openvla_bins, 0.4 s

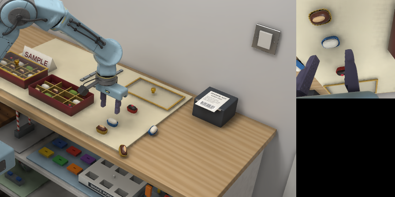R -145 18 1611, -9 84 54, -81 -38 44, 48. Camera 1850, 8 -84 -54

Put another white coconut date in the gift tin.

134 137 130 127 129 126 169
